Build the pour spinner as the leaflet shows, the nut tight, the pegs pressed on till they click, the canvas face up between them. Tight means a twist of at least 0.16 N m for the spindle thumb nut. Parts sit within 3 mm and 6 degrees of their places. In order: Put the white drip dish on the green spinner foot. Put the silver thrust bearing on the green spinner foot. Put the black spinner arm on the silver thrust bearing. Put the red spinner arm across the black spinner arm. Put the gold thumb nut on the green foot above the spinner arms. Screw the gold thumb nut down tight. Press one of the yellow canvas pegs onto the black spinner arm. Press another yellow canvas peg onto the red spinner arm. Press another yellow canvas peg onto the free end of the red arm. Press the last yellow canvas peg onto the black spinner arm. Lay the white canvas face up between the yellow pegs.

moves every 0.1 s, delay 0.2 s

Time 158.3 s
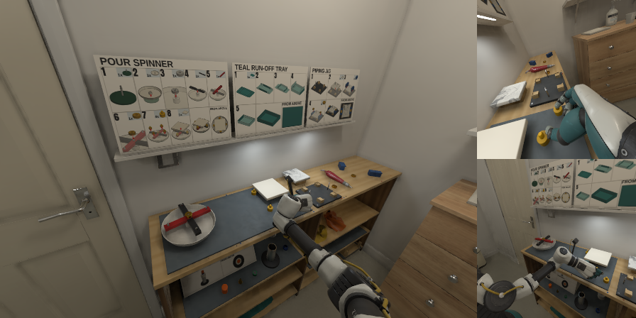C526 R578640422499560580600497503026t515518624i515575625m506544574r490540566l479540559e571618305 E462524

hold
R500498499500501500500
hold
hold
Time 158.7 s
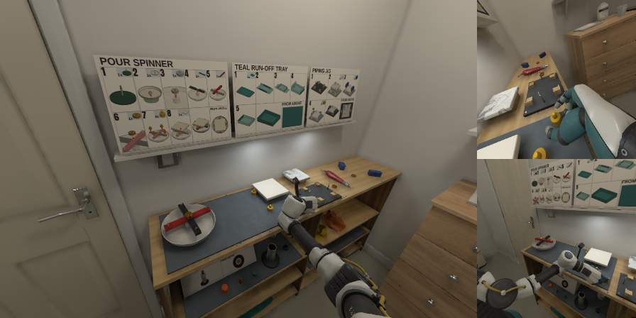C526 R584643424503557582600500496026t515518624i515575625m506544574r490540566l479540559e569617306 E462524

R503504499497500500500
R506510501495500500500
R507513502494500500500
R506512503494500500500
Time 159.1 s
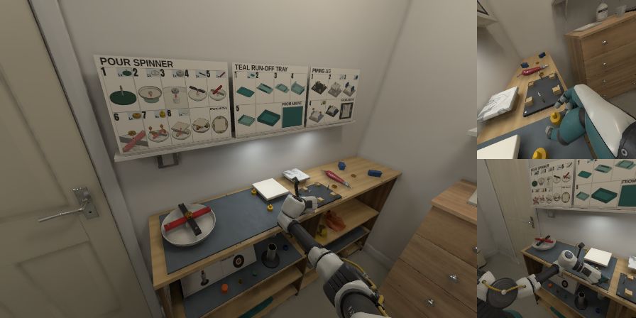C526 R585644424503558581600500496026t515518624i515575625m506544574r490540566l479540559e569617306 E462524

R504509503
R501507502
R499504501
R500501501
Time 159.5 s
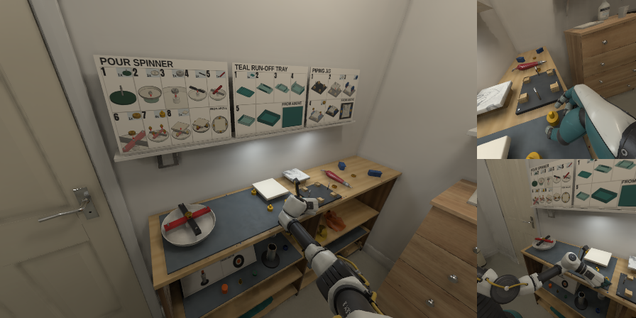C526 R587649425503564577600500496026t515518624i515575625m506544574r490540566l479540559e565617309 E462524

R500499500
hold
hold
hold
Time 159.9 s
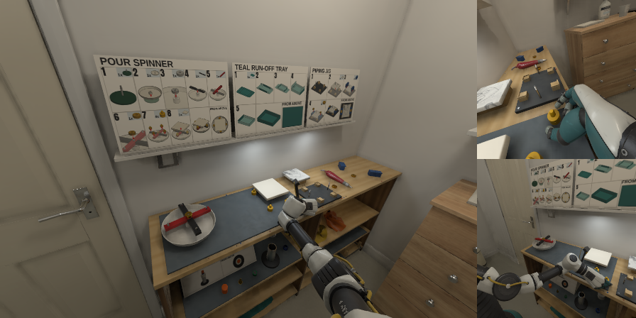C526 R587651426503564577600500496026t515518624i515575625m506544574r490540566l479540559e563617310 E462524

Rt500504500i500496500
hold
Rt500504500
Rt500504500i500496500
hold
Rt500503500i500496500
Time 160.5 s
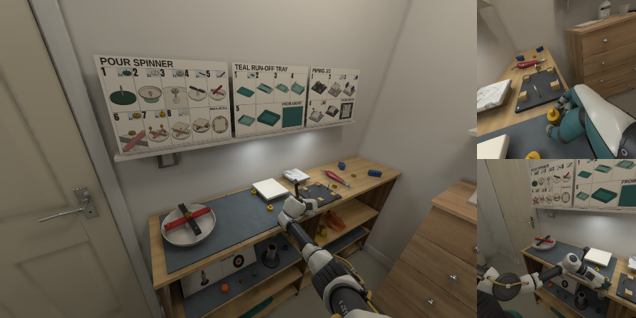C526 R587651426503564577600500496020t515522624i515571625m506544574r490540566l479540559e563617310 E462524

Rt500503500i500496500
Rt500503500
Rt500503500i500496500
Ri500497500
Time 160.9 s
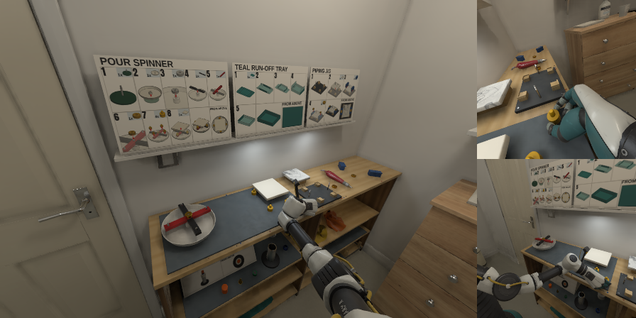C526 R587651426503564577600500496014t515526624i515567625m506544574r490540566l479540559e563617310 E462524

Rt501511497i501489497m500500498r500501498l500500498
Rt502519494i503482493m500500497r500500497
R500495499t502522493i503479492m500500497l500500497
R500491499t502522493i503479492m500500497r500500497
R495484498i503479493m500500497r500500497l501500498
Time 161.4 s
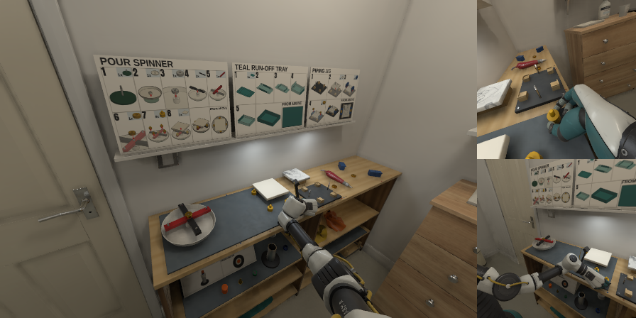C526 R587651426503564577600500496012t515527624i516565625m506544573r490540564l479540558e563617310 E462524

R485479496500498500500m500500497l501501498
R472475493500495500500m500500497r500500497l501501498
R459475491500493500500
R450476490500491500500m500500497r500501497l500500498
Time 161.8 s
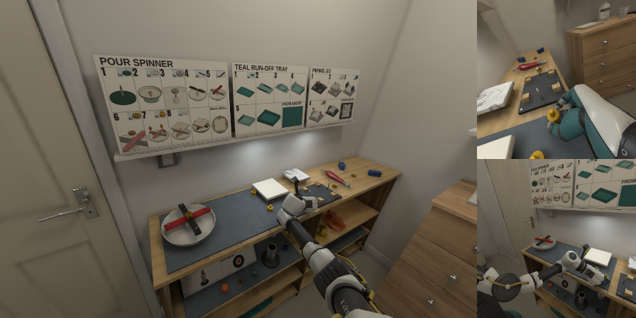C526 R584646426502564577600500497011t515528624i516565625m506544568r491540561l479540555e565617309 E462524

R446478490500489500500
R445480490500489500500m500500497l500500498
R445481490500488500500
R444482490500488500500m500501498r499501499l500501499
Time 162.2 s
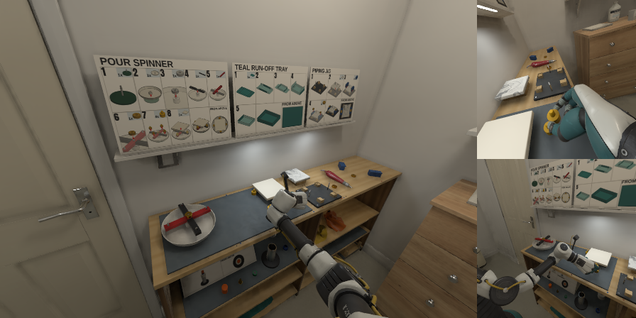C526 R567638423494564576600500508011t515528624i516565625m506544566r491541558l479540553e565619307 E462524

R445482490500488500500
R445483490500488500500
R445484490500488500500t503521493r500501499l500501499
R444484490500487500500
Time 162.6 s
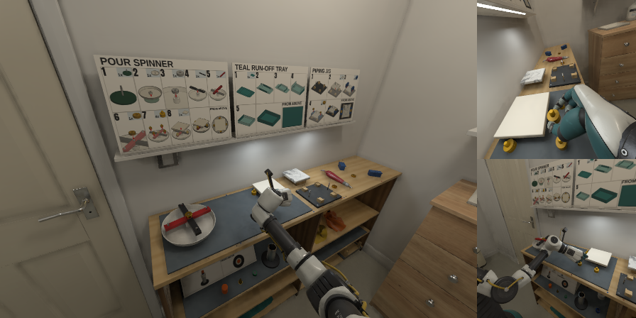C526 R546632419483565574597500523012t515528624i516565625m506545563r490542557l479541552e558624306 E462524

R444485490500487501500
R445487490500488500500
R444488489500488500500
R444488489501487500500
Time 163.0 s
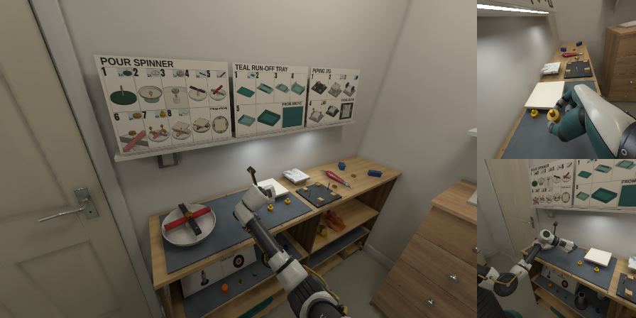C526 R524626416471565570592500539012t515528624i516565625m506545563r490542556l478542551e546628305 E462524

R444489490501487501500
R444492490500487501500
R443493490500487500500
R443494490500487500500
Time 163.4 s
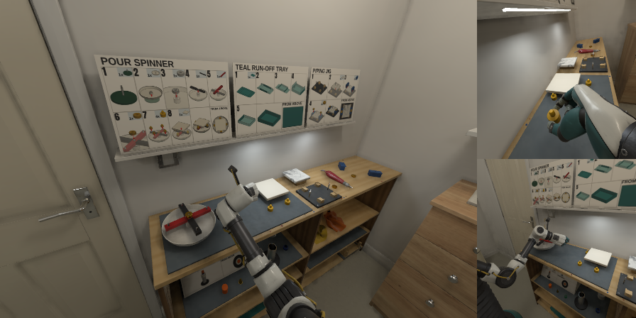C526 R500622411458564564584500555012t515528624i516565625m506545563r490542556l478542551e527631303 E462524

R443495490500488500500
R443497489500488500500
R443500489500488500500
R443503489500488501500
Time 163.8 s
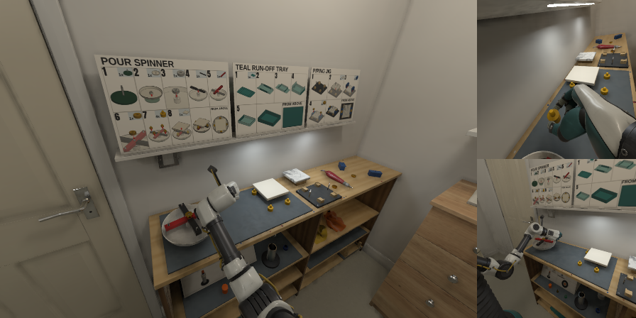C526 R480621408449565557575500567012t515528624i516565625m506545563r490542556l478542551e516630300 E462524

R443505490501488501500
R447508490501489501500
R452510491500491500500
R463510493500493500500
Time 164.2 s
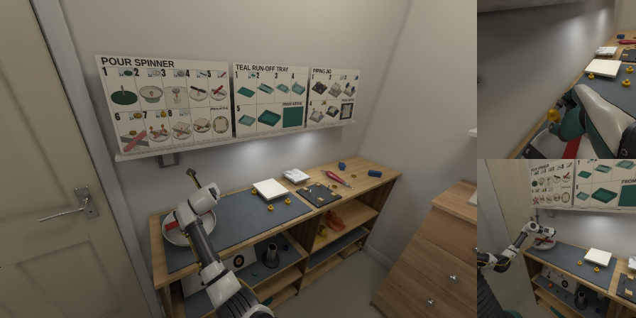C526 R455623404440565547562500579012t515528624i516565625m506545563r490542556l478542551e500627296 E462524

R472509494500495500500t504521494r500501500
R483507496500497500500
R492502497
hold
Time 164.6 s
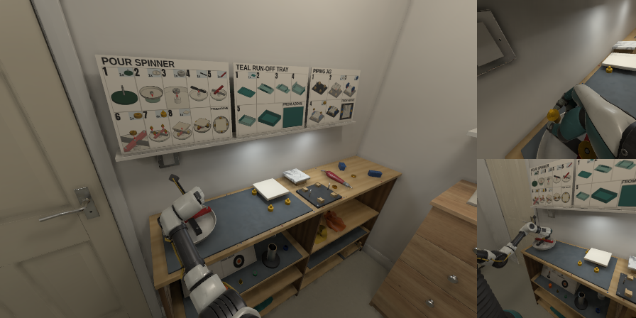C526 R442628402436565542555500584012t515528624i516565625m506545563r490543556l478542551e495625294 E462524

hold
hold
R500500497501499501500
R501503496t503522492i503478492
R501504497
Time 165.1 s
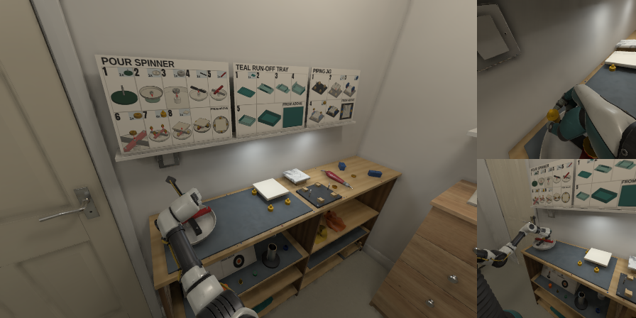C526 R440628401436565541554500584012t516528624i516565625m506545563r490543556l478542551e494625294 E462524

R500503498
R499502499499500499500
R499502499498500499500
R499500499497500498500
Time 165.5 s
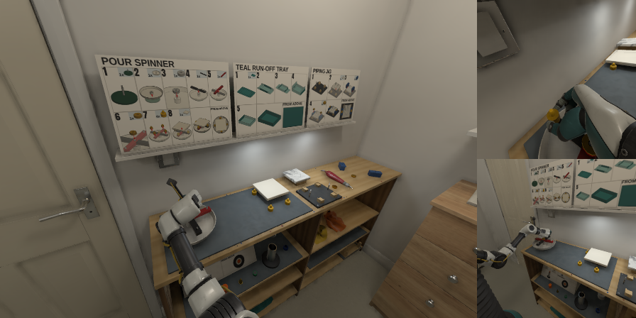C526 R441630401435564541553500585011t516528624i516565625m506545563r490543556l478542551e495626293 E462524

R500501498497500498500
R500500499498500498500
R500501500
R500501500499500499500
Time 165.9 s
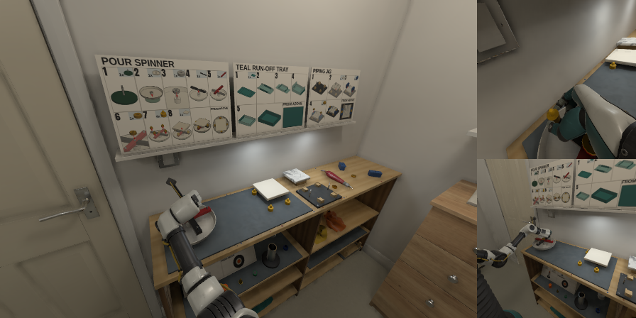C526 R440631401436567539554502584011t517529624i516565625m506545563r490543556l478542551e494625294 E462524

R500502499t501522493
hold
hold
R500500498
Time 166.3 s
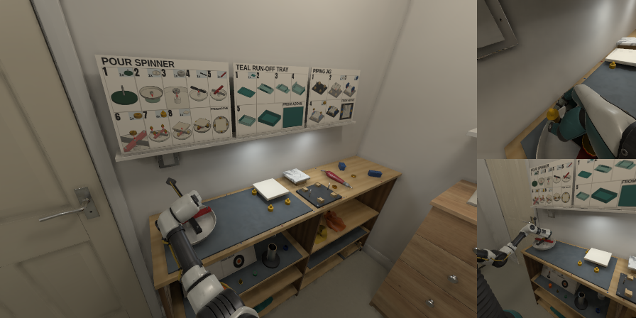C526 R440632401437568538553502584011t517529624i516565625m506545563r490543556l478542551e494624294 E462524

hold
hold
R500503498501500499500
R500506498502500499500
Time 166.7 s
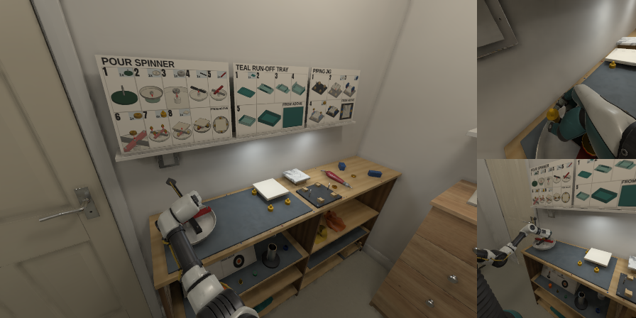C526 R440632401437568538554502584011t517528624i516565625m506545563r490543556l478542551e494624294 E462524

R500508498502500498500
R500508498502500498500
R500509498502500498500t499522493
R500510498
